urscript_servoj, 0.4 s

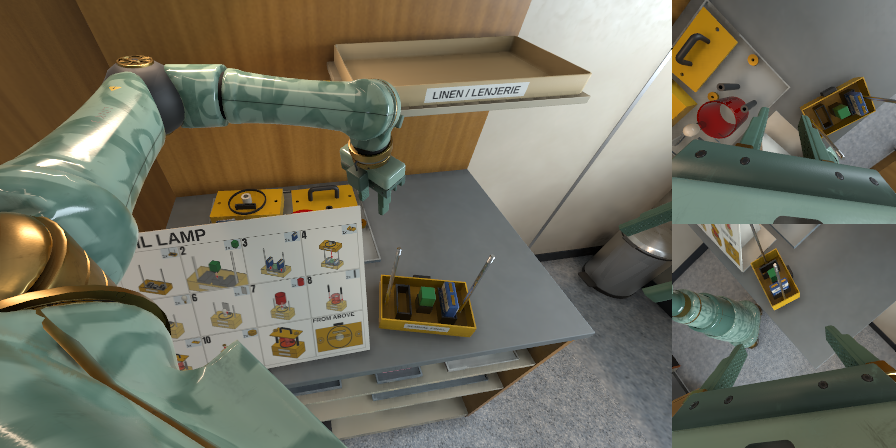R joints 91 24 -81 55 -102 107 70, 572 -122 289, -16 48 -87, 95 31 0, 110. L joints 93 54 -95 106 105 -92 72, 497 271 225, 22 0 -98, -16 -99 -4, 42. Torso joints 410. Base. Head 39 46. Camera 106 51 618, 54 44 -72, 63 -78 0
servoj([1.5852, 0.4189, -1.4062, 0.9647, -1.7769, 1.8643, 1.2150]) # right
rq_move(0) # right
servoj([1.6280, 0.9497, -1.6546, 1.8512, 1.8394, -1.6099, 1.2496]) # left
rq_move(157) # left
set_torso([0.410])
set_base([0.000, 0.000, 0.0000])
set_head([0.6803, 0.8022])

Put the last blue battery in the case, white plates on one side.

servoj([1.5180, 1.2667, -1.5490, 1.8845, 1.9100, -1.4770, 0.4684]) # left
set_base([0.000, 0.000, -0.0001])
set_head([0.6784, 0.8020])
